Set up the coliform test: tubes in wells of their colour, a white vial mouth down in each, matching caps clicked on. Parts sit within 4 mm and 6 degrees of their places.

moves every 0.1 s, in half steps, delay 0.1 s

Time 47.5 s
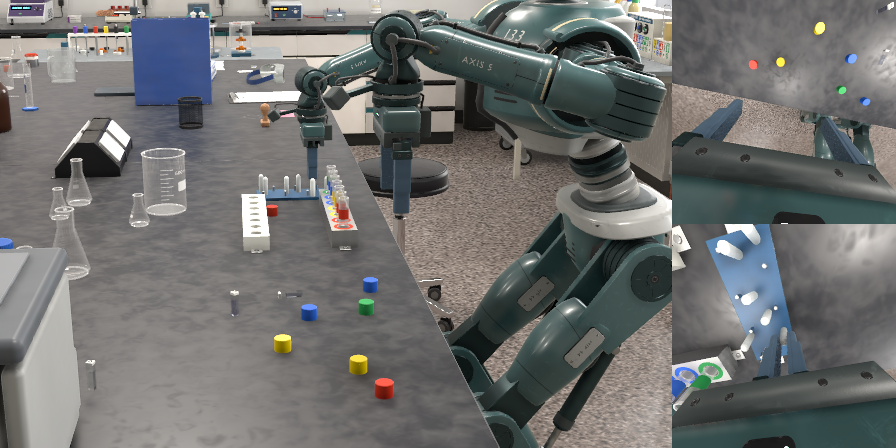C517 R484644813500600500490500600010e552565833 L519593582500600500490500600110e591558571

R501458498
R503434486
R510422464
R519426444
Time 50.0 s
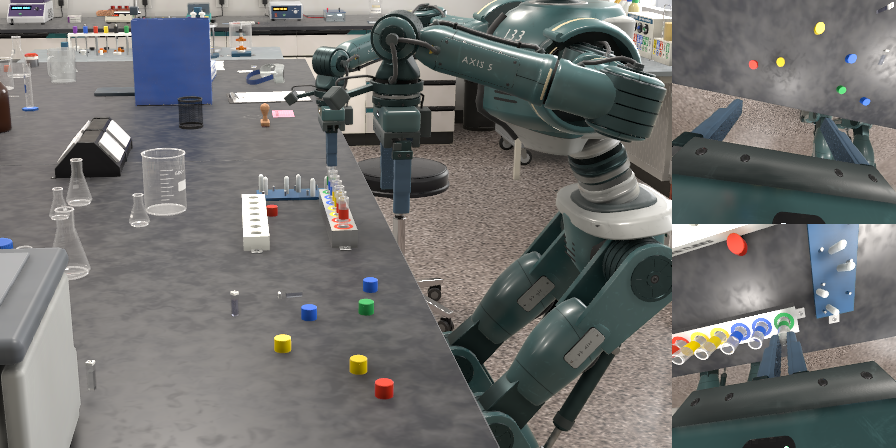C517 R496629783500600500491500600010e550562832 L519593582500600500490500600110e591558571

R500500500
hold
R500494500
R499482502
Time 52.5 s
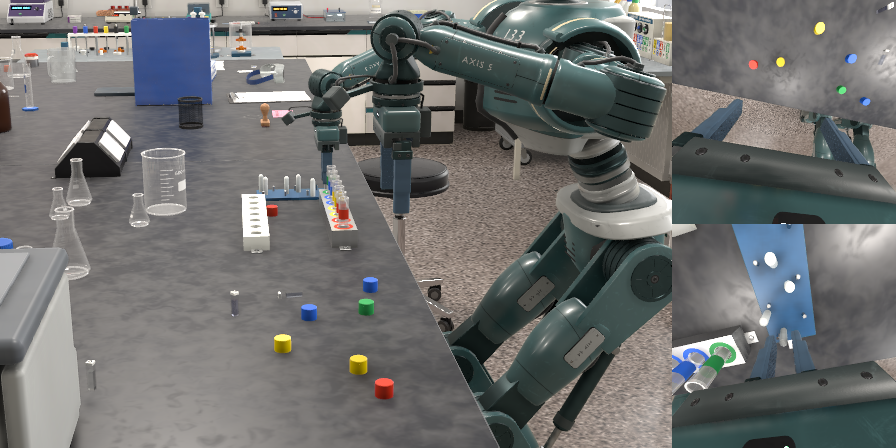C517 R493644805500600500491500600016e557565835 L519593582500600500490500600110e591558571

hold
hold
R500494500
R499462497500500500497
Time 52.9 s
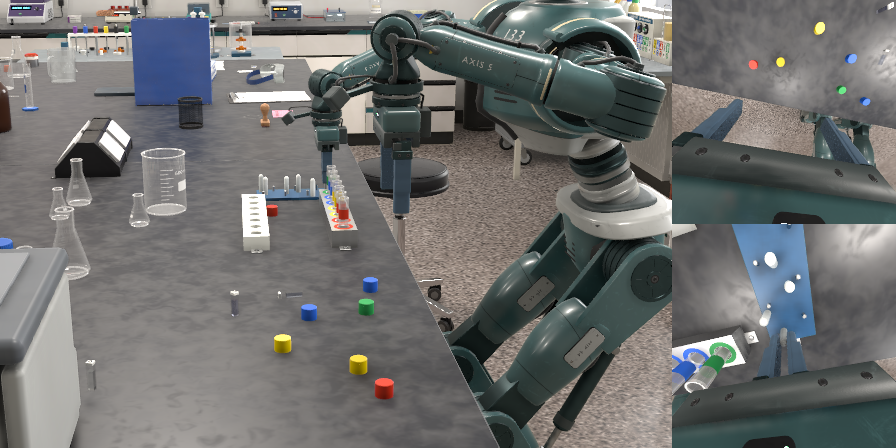C517 R493644805500600500491500600010e557565835 L519593582500600500490500600110e591558571

R499428493
R503410470
R505410444e492480498 Le499500502
R508424418e474476489
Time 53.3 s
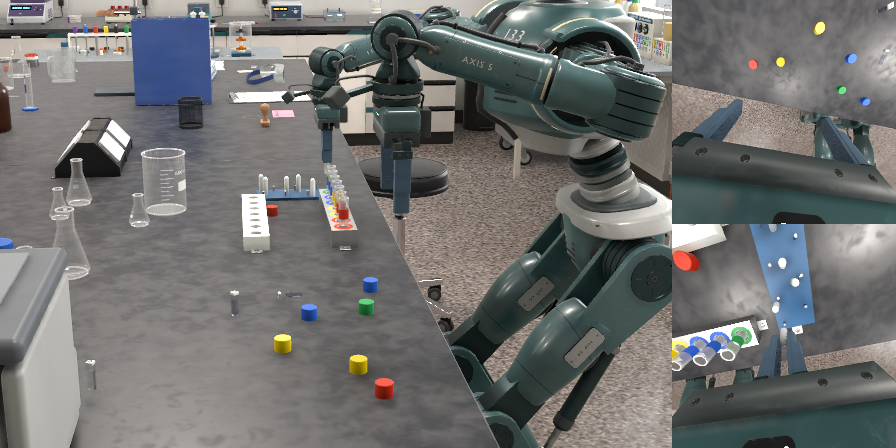C517 R493625797500600500491500600010e558562836 L519593582500600500490500600110e591558571

R509440403e458480482
R512456393
R511466386
R511476386
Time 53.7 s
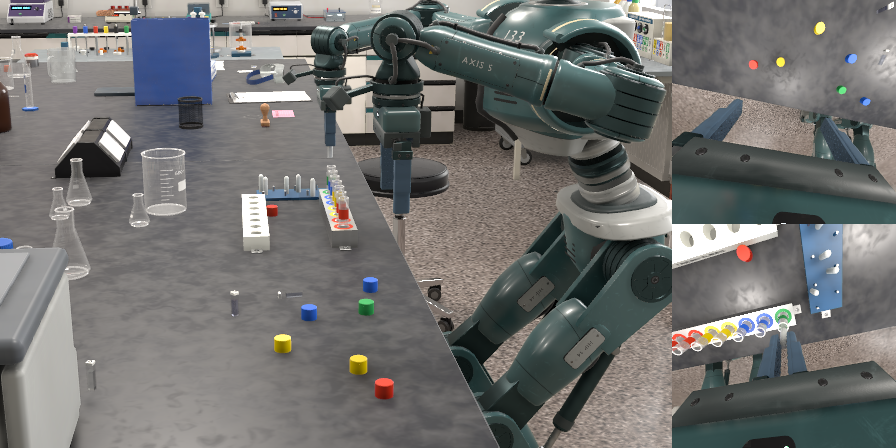C517 R496616774500600500491500600010e547558831 L519593582500600500490500600110e591558571

R512482384
R512488384
R512494384
R511502381e425488428
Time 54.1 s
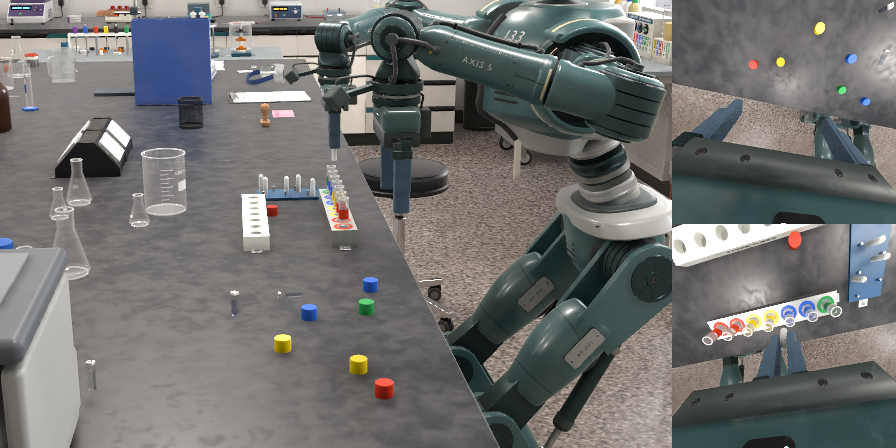C517 R499613749500600501491500600010e532556819 L519593582500600500490500600110e591558571

R511510386e431490425
R511526404
R508536425
R504526459
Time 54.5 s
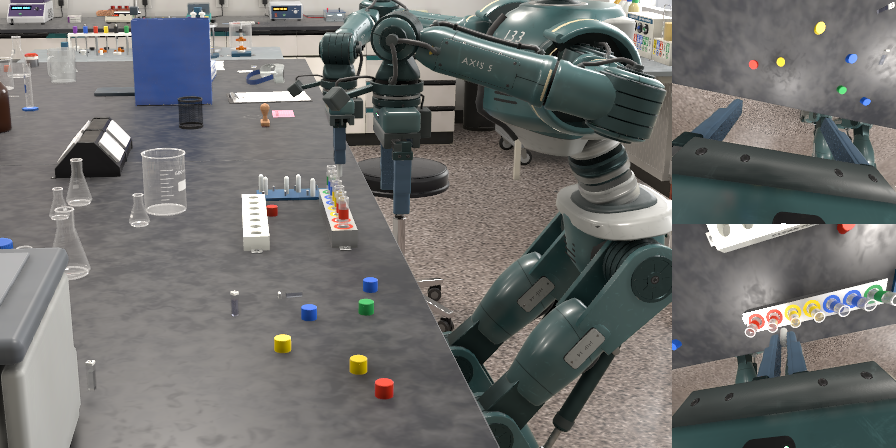C517 R501619730501600501491500600010e519556804 L519593582500600500490500600110e591558571

R501510485
hold
hold
R502510501
R504520502
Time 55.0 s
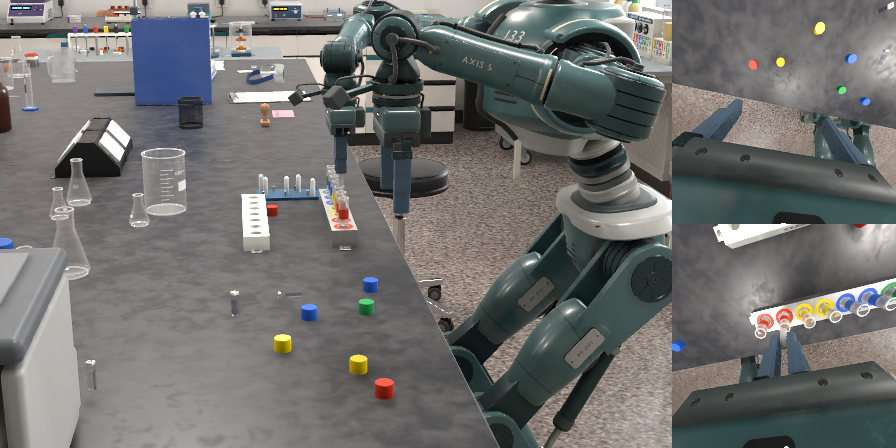C517 R501619730500600500491500600010e518557802 L519593582500600500490500600110e591558571

R504530502
R502536501
R502532501
R500526500
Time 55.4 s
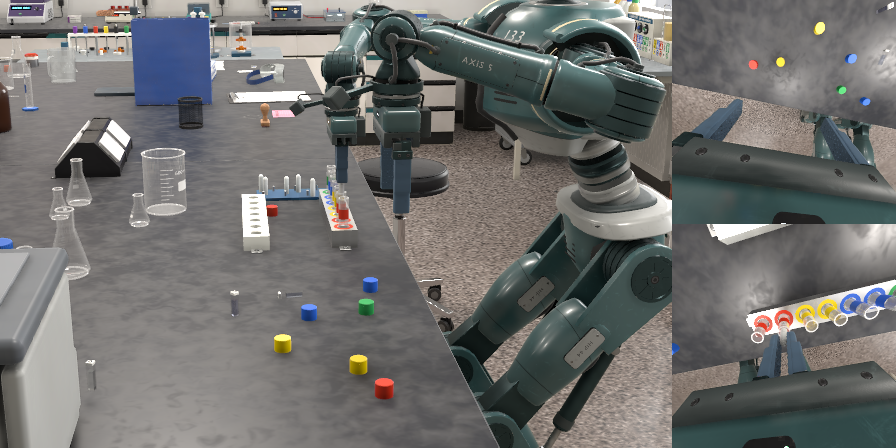C517 R501626730501600500491500600010e518560802 L519593582500600500490500600110e591558571

R500514500
hold
hold
R500500500500500500512
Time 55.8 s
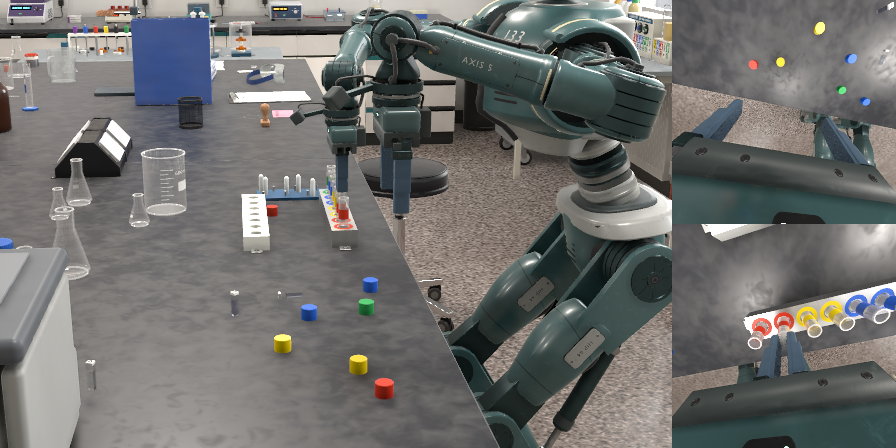C517 R501629730500600500491500600010e518561802 L519593582500600500490500600110e591558571

hold
hold
hold
R499498502
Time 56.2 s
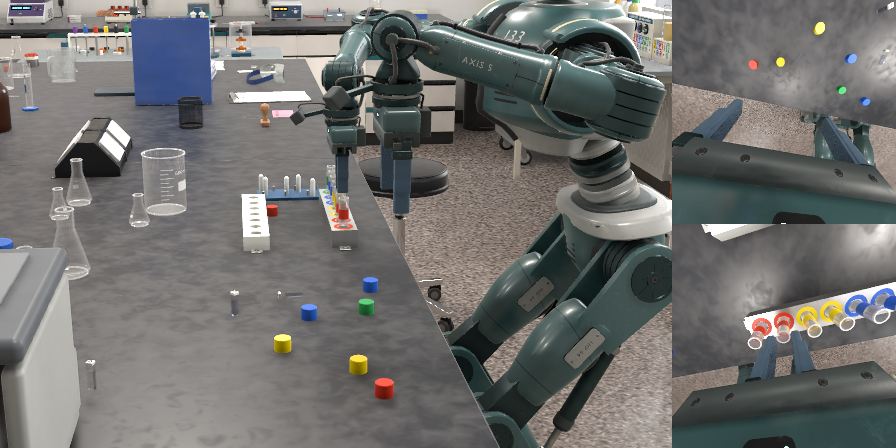C517 R501629730500600500491500600022e518561802 L519593582500600500490500600110e591558571

R499484502
R495470509
R479466534500504500500
R462472563500510500500
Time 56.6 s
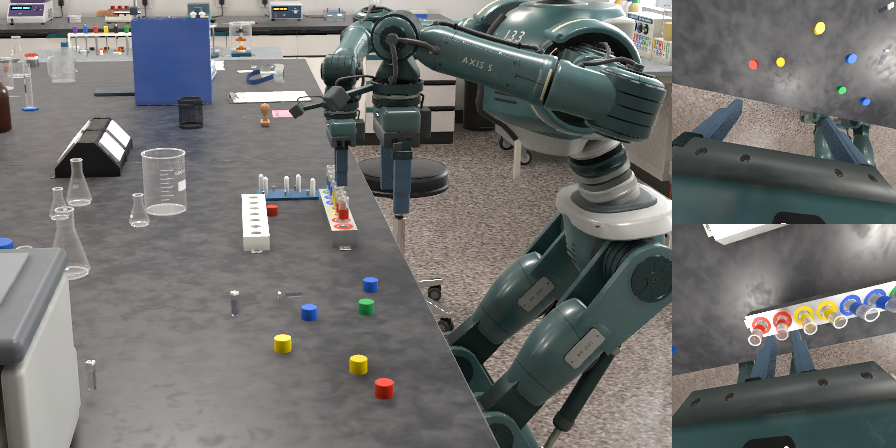C517 R498623735500600500493500600022e519559805 L519593582500600500490500600110e591558571

R451486583500514500500e538490552
R449502591500518500500e538496548
R446512593502520501500
R447518594502520501500
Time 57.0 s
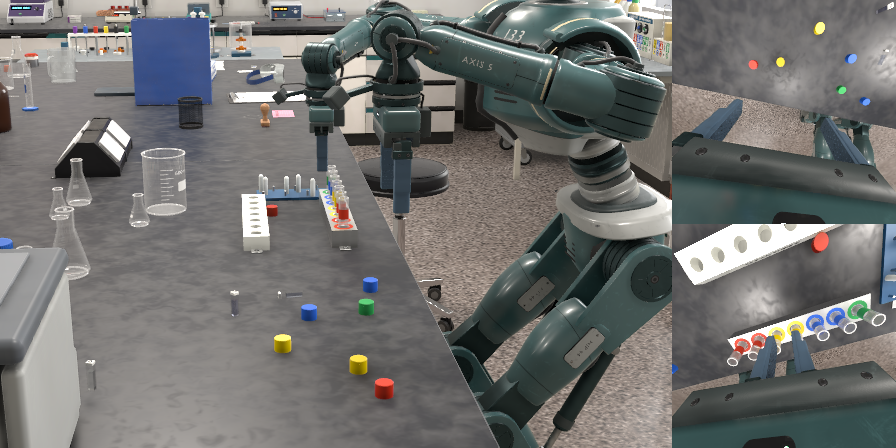C517 R487623754500600500506500600022e527559815 L519593582500600500490500600110e591558571

R448520593500518500500
R446520592500518500500
R446524592502520501500
R446526592502520501500
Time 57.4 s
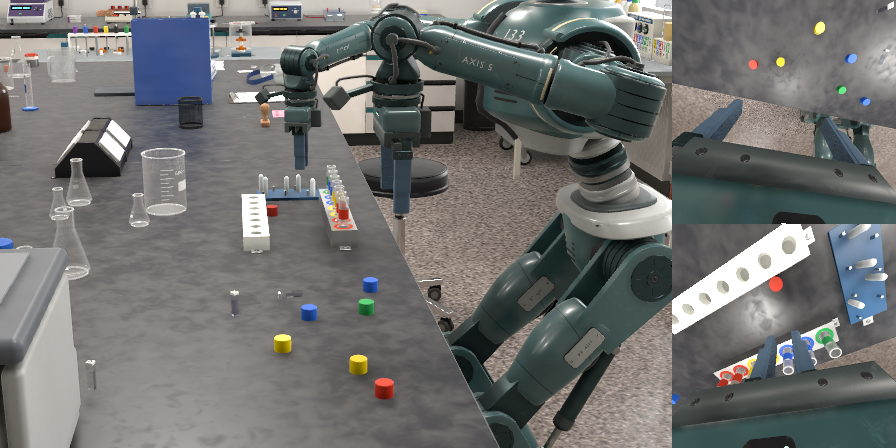C517 R477627771500600500519500598022e532561820 L519593582500600500490500600110e591558571

R448526593500520500500
R449526591500520500500
R447528590502520501500e496506495
R448528588502518501500e486506488
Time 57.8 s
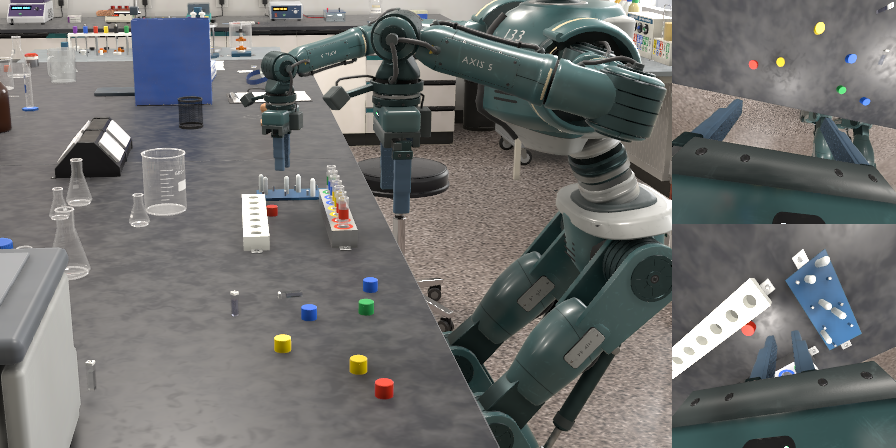C517 R465634793501600500534500594022e533564821 L519593582500600500490500600110e591558571

R454524577501516503500
R463522564501514503500
R480512537
R492504511
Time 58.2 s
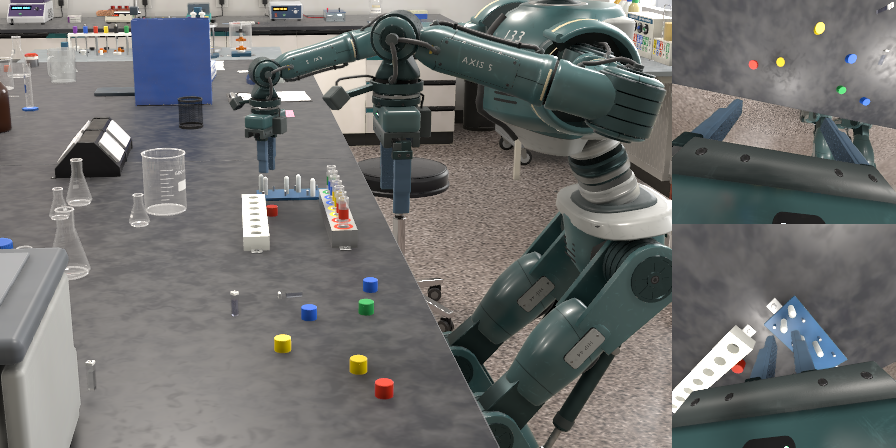C517 R459637804500600500542500591022e530566818 L519593582500600500490500600110e591558571

hold
hold
R499510497
R500520496
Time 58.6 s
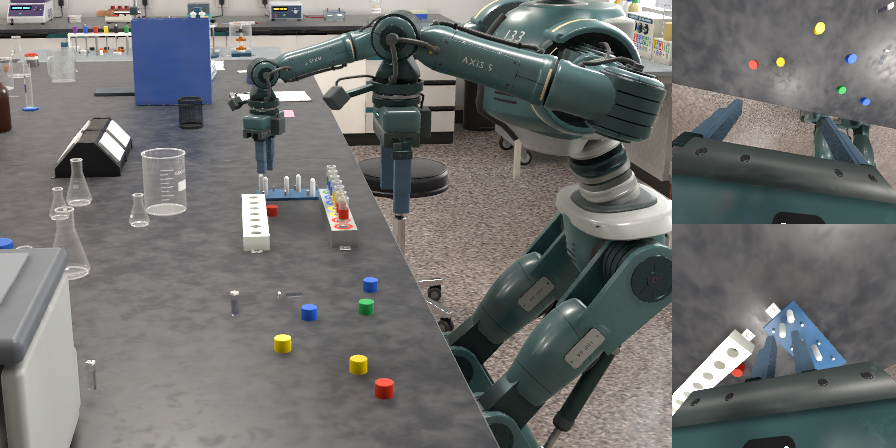C517 R458639804500600500541500591022e530566818 L519593582500600500490500600110e591558571

R500530496
R500532500
R500522500
hold
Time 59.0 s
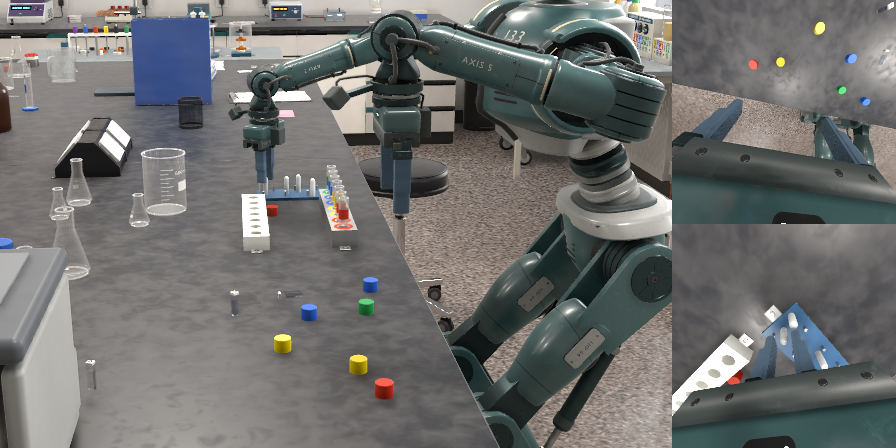C517 R458644803500600500542500591022e529568817 L519593582500600500490500600110e591558571

hold
hold
R500500500500500500486
hold
hold
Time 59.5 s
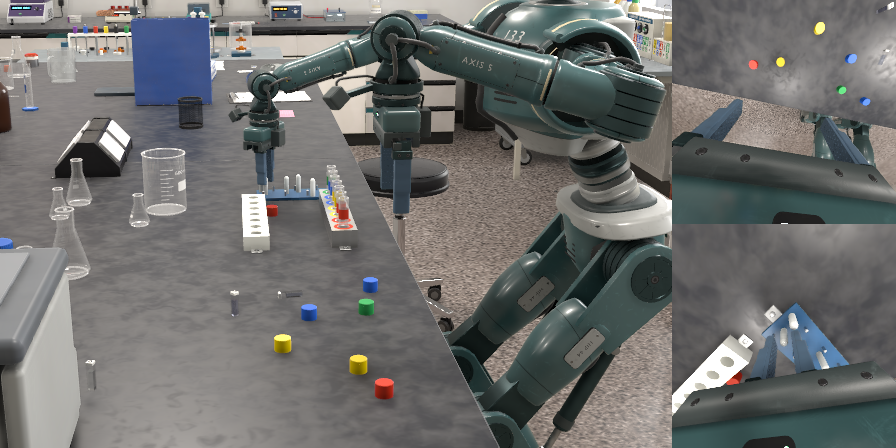C517 R458644803500600500541500591010e529568817 L519593582500600500490500600110e591558571

hold
R500496500
R500470500500500500497
R503444495
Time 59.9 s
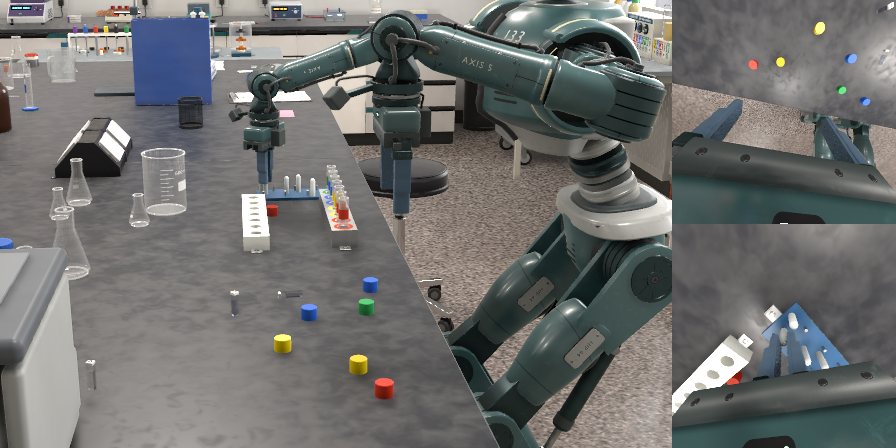C517 R458642803500600500541500591010e530567817 L519593582500600500490500600110e591558571

R519438469500494500500
R537448443500488500500
R550460423500482500500
R557468415498478499500
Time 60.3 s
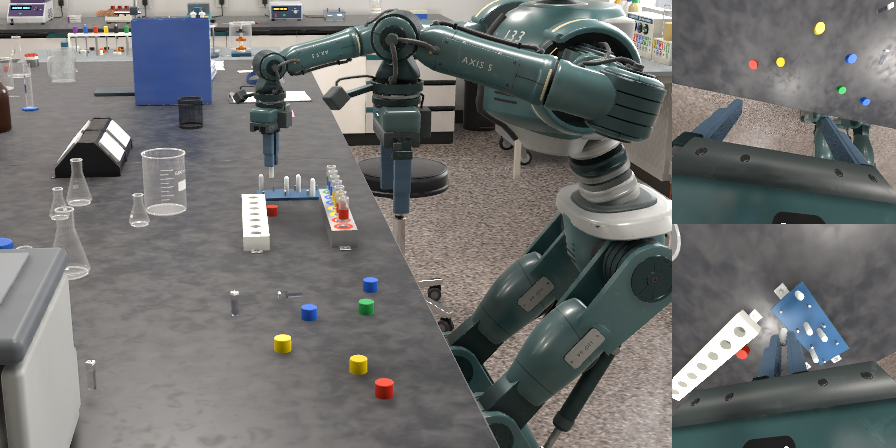C517 R465630793499600500534500594010e534563821 L519593582500600500490500600110e591558571

R560474409499478497500
R561476408501478498500e502486501
R561480408500478500500e496482495
R560482409498478499500
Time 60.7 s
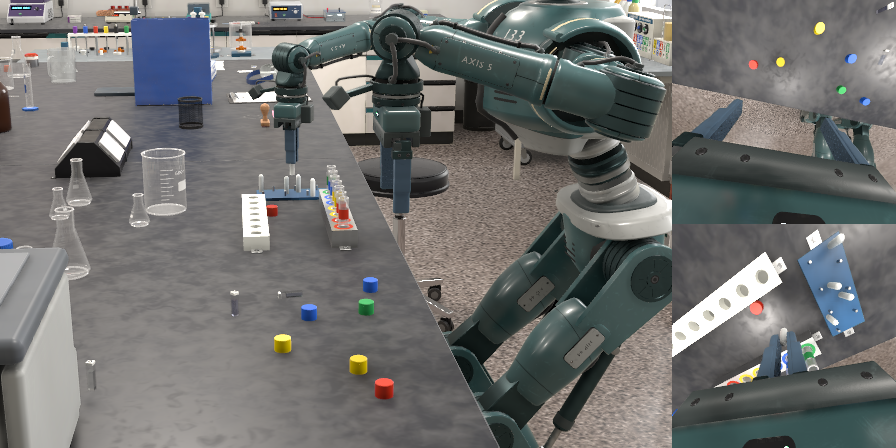C517 R480625771499600501516500599010e534560822 L519593582500600500490500600110e591558571

R560484409499478497500
R561482408498478499500
R561484408498478499500
R559486411498478499500
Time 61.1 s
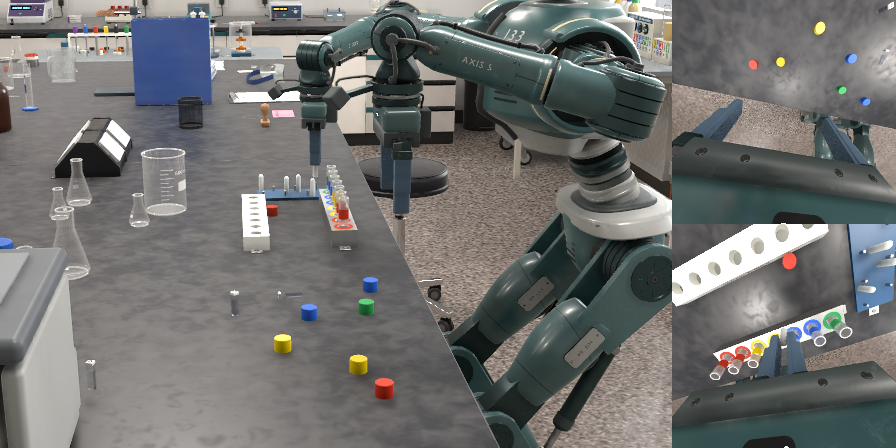C517 R493621752500600500500500600010e530558818 L519593582500600500490500600110e591558571

R552488419498480499500
R544490435500484500500
R526494464
R509498487
